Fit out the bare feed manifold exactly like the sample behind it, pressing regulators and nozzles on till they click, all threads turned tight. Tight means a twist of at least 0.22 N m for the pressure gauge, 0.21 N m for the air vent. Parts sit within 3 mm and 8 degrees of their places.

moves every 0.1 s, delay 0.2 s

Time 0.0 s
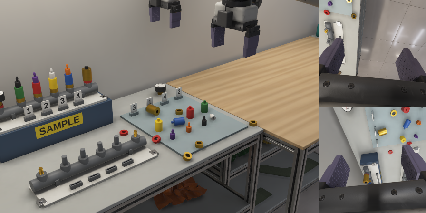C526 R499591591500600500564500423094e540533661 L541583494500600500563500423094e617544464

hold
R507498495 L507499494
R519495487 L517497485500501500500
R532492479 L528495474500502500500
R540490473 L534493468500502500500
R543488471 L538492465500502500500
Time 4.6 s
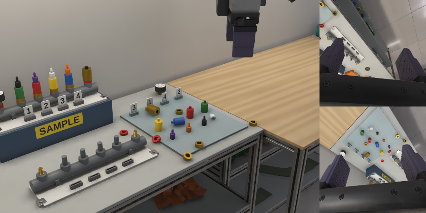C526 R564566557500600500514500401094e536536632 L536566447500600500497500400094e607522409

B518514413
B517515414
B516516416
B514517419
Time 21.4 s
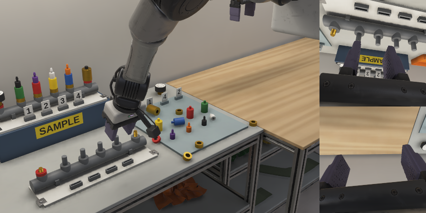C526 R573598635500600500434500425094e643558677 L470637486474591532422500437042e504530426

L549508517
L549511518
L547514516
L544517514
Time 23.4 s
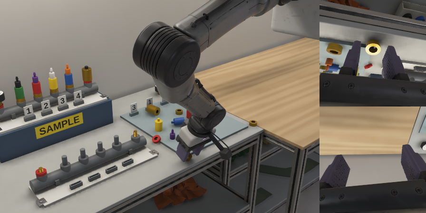C526 R573598635500600500434500425094e643558677 L515665501475592531423500437042e499566435

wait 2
L500499500500500500460
hold
L499500500
hold
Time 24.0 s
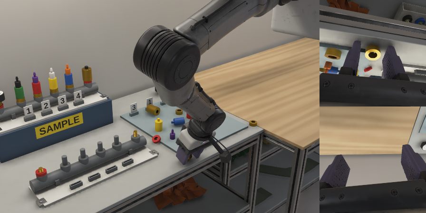C526 R573598635500600500434500425094e643558677 L515667501475592531423500437042e499567436

L500500500
hold
hold
hold
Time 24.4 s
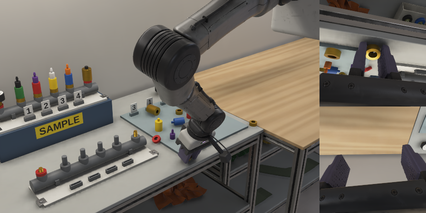C526 R573598635500600500434500425094e643558677 L515667501475592531423500437023e499567436

L499493500
L496480499
L487469496499500499500
L476465492498500498500
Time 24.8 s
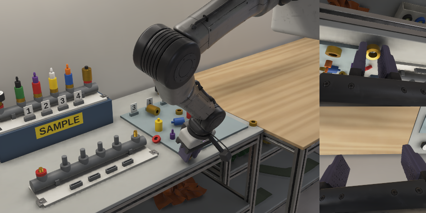C526 R573598635500600500434500425094e643558677 L514665501475592531423500437023e499566435

L466467490496500497500
L459470489496500496500
L456475488496500496500
L454479487495500496500
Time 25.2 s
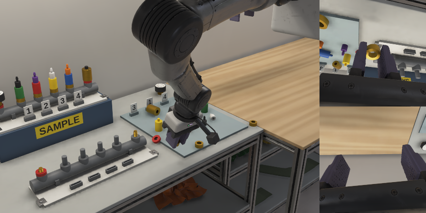C526 R573598635500600500434500425094e643558677 L504651498478594527423500437023e499551431

L453482486494500496500
L452484486495500496500
L452487486495500496500
L452489486495500496500
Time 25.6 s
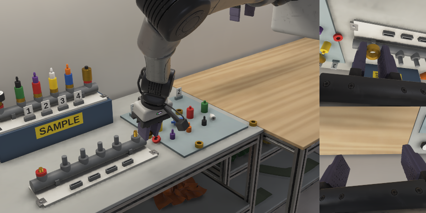C526 R573598635500600500434500425094e643558677 L484642492484597520423500437023e502540427

L452491486494500496500
L451493486494500496500
L451495486494500496500
L450498486495500496500
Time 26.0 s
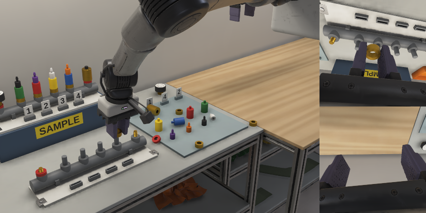C526 R573598635500600500434500425094e643558677 L463638486490599512423500437023e501538428

L452503486495500496500
L455507487495500496500
L462513489495500497500
L470518491496500498500
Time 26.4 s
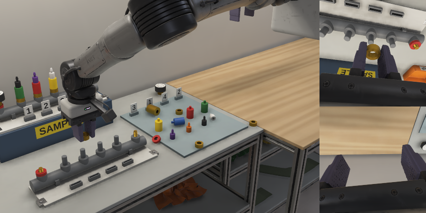C526 R573598635500600500434500425094e643558677 L443638480496600505423501437023e497546432

L481520494497500499500e491517516
L490518497
L496513499
hold
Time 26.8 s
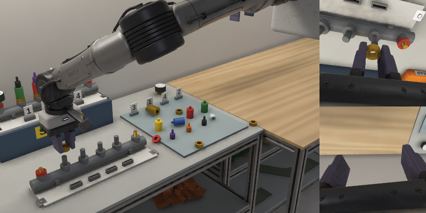C526 R573598635500600500434500425094e643558677 L432644477500600501423500437023e492556440

hold
hold
hold
L500501500500499500500
L500504500500496500500
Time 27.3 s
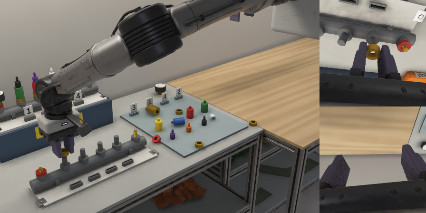C526 R573598635500600500434500425094e643558677 L431647477499600500423500437023e491558441

L500505500500492500500
L500504500500486500500
L499503500500482500500
L499503500500480500500
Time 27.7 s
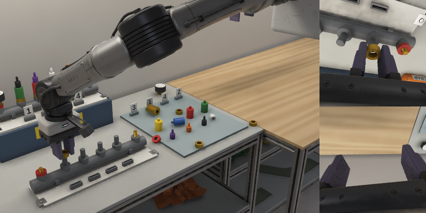C526 R573598635500600500434500425094e643558677 L431648477499600500428500430023e491558442

L500503500500483500500
L500504500500489500500
L500505500500495500500
L500506500500497500500
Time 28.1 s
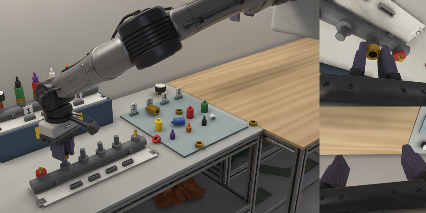C526 R573598635500600500434500425094e643558677 L431650477499600500448500414023e491559442

L500506500500497500500
L500506500500497500500
L500506500500498500500
L500506500500498500500
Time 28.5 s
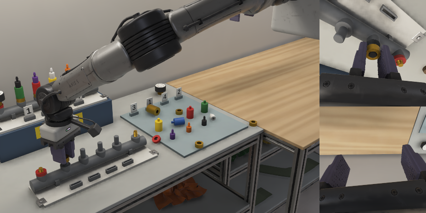C526 R573598635500600500434500425094e643558677 L431652477499600500453500412023e491561443

L500506500500497500500
L500504500
L500502500
hold
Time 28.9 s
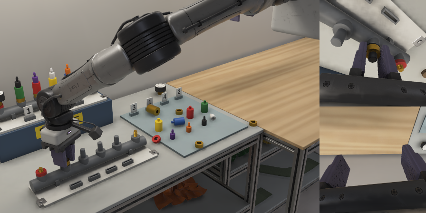C526 R573598635500600500434500425094e643558677 L431655477499600500456500410023e491562444

hold
L500500500500500500519
hold
hold
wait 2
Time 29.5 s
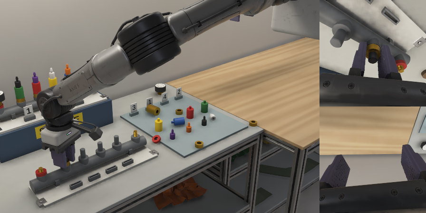C526 R573598635500600500434500425094e643558677 L431655477499600500456500410028e491563444

hold
L501494500
L503480501
L510468504
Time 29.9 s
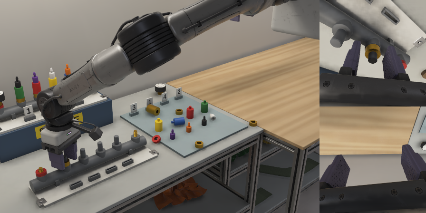C526 R573598635500600500434500425094e643558677 L431655477499600500456500410042e491563444

L521462509500501500500
L532465514500503499500
L541472517500504499500
L546480519500504499500
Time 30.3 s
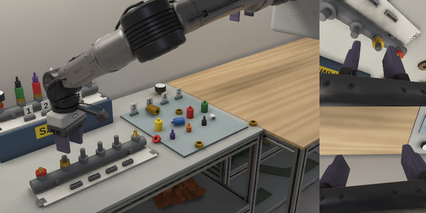C526 R573598635500600500434500425094e643558677 L437642479499600500455500410042e493554438

L549486520500504500500
L550491521500504500500
L551495522500504499500
L551498522500504499500
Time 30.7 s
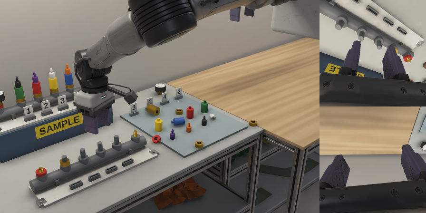C526 R573598635500600500434500425094e643558677 L456633487499600500450499413042e497545432

L551500521500504499500
L550503521501504499500
L550506521501504499500
L550508521500504500500
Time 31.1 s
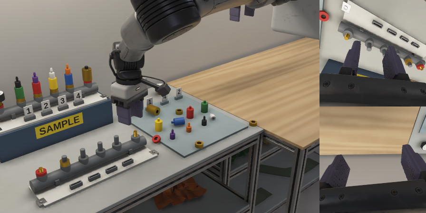C526 R573598635500600500434500425094e643558677 L478632496499600500445499416042e499543430

L550510521500504500500
L549512521500504499500
L548515520500504499500e491531517
L546519520500504500500
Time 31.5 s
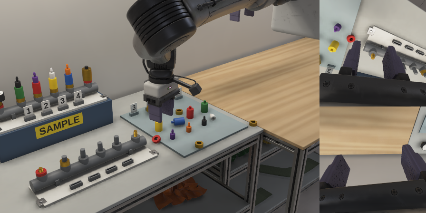C526 R573598635500600500434500425094e643558677 L498636505499600500440500420042e497549433

L542521519500503500500
L537523515500503499500
L529524511
L519524507500501500500
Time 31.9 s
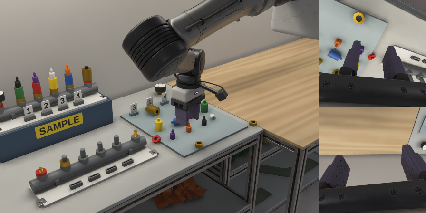C526 R573598635500600500434500425094e643558677 L517644513500600500437500423042e494564441

L510520504500501500500
L504514502
L501507500
hold
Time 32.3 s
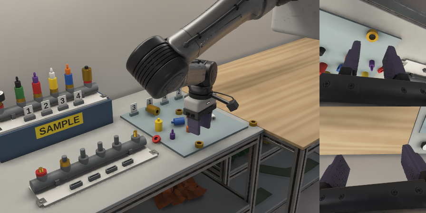C526 R573598635500600500434500425094e643558677 L524653516500600500435500424042e494576446

hold
hold
L500510500
L500520500
L500524500
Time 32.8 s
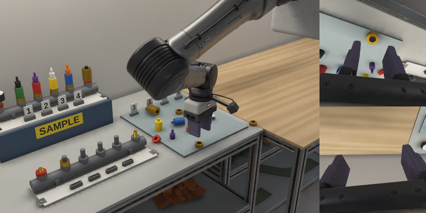C526 R573598635500600500434500425094e643558677 L525654516500600500435500424042e495577447

L500522500
L500518500
L500513500
L500507500
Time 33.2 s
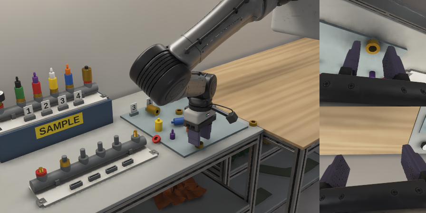C526 R573598635500600500434500425094e643558677 L525663516500600500435500424042e496581448

hold
hold
hold
L500500500500500500460
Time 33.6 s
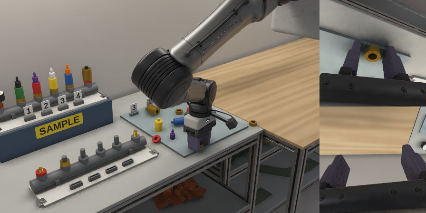C526 R573598635500600500434500425094e643558677 L525667516500600500435500424042e497583449

L500500500500500500460
L500500500500500500460
hold
L500500500500500500463
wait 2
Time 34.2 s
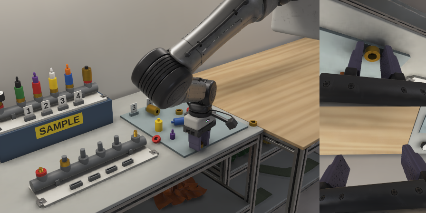C526 R573598635500600500434500425094e643558677 L525667516500600500435500424028e497583449

hold
L499492500
L496480499
L487469496500501500500
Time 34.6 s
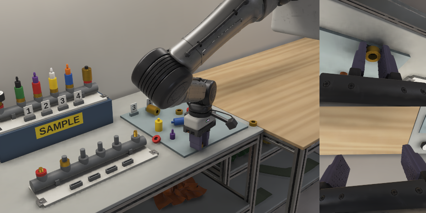C526 R573598635500600500434500425094e643558677 L525667516500600500435500424024e497583449

L476465491
L466466487500502500500
L460471485500503500500
L456476484500503500500
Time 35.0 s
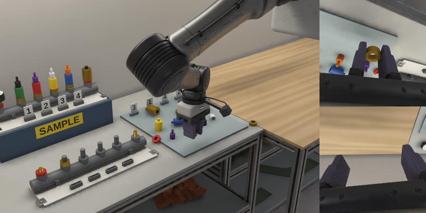C526 R573598635500600500434500425094e643558677 L518654514500600500434500425024e495574445

L454479483500502500500
L453482483500503500500
L453485483500503501500
L452487483500503501500
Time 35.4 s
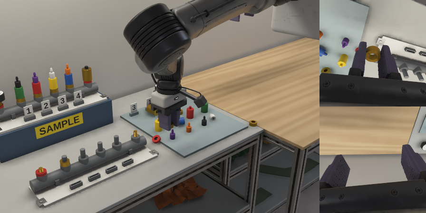C526 R573598635500600500434500425094e643558677 L499644507500600500431500428024e495558437

L452489482500503500500
L451491482500503500500
L451494482500503500500
L451496482500503501500
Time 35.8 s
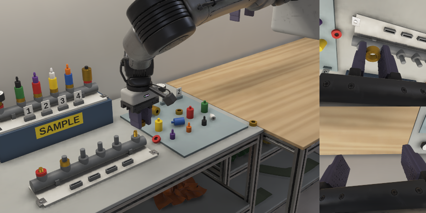C526 R573598635500600500434500425094e643558677 L479639499500600500428500431024e497549433

L451499481499503501500
L452503482499503501500
L456508484500502500500
L463513487500502500500
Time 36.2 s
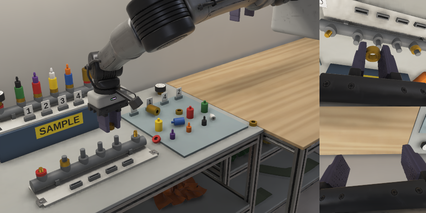C526 R573598635500600500434500425094e643558677 L458637491500600500425500434024e496547433

L471518489500502501500
L481519493e493512511
L490518496e494508509
L496512499
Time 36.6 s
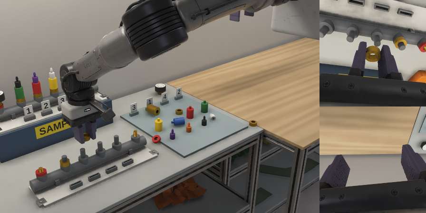C526 R573598635500600500434500425094e643558677 L444643486500600500423500436024e494553437

L500507500
hold
hold
hold
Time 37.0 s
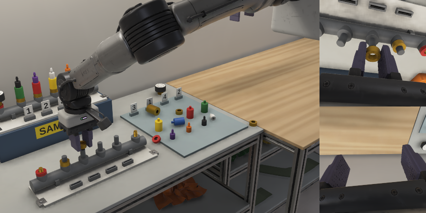C526 R573598635500600500434500425094e643558677 L442648485499600500423500436024e492555440

L500501500500499499500
L500503500500497499500
L500505501500494500500
L500505500500489500500
L500503500500484500500
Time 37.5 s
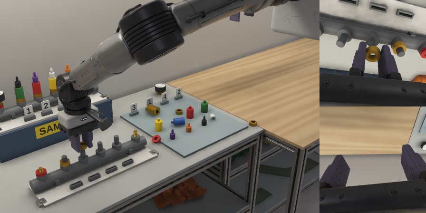C526 R573598635500600500434500425094e643558677 L442649485500600500425500434024e492556440

L500502500500480500500
L500503500500481500500
L500504500500487500500
L500505500500494500500
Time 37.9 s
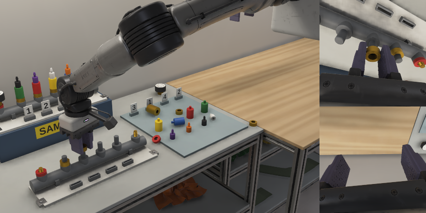C526 R573598635500600500434500425094e643558677 L442650485500600500443500418024e492557440

L500506500500497500500
L500506500500497500500
L500506500500497500500
L500506500500497500500
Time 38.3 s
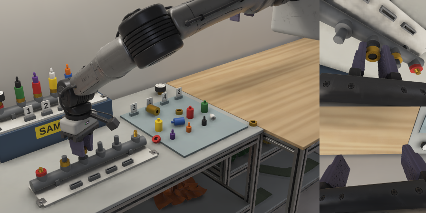C526 R573598635500600500434500425094e643558677 L442652485500600500451500413024e492558441

L500506500500497500500
L500505500
L500505500500498500500
hold
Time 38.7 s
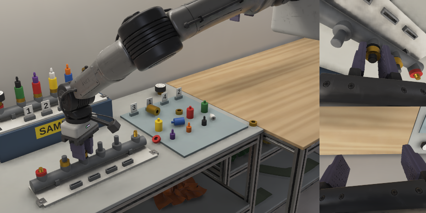C526 R573598635500600500434500425094e643558677 L442655485500600500455500411024e491560442

hold
L500500500500500500518
hold
hold
hold
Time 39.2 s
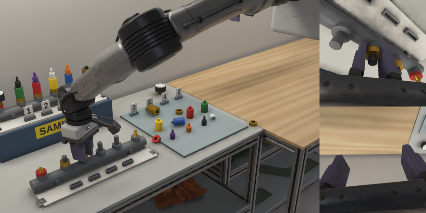C526 R573598635500600500434500425094e643558677 L442656485500600500456500410024e491560442

hold
hold
hold
L501491501
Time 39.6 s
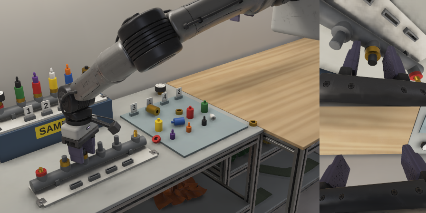C526 R573598635500600500434500425094e643558677 L442656485500600500457500410042e491560442

L502478503
L507467509500501500500
L515462518500503500500
L523466528500504500500
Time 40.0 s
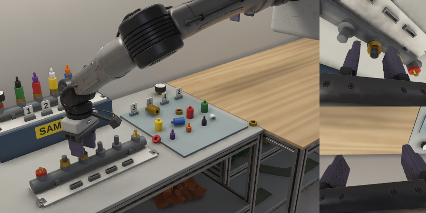C526 R573598635500600500434500425094e643558677 L443650486500600500456500410042e492558441

L528473535500505500500
L531480539500506500500
L532485540500506500500
L533490541500506499500
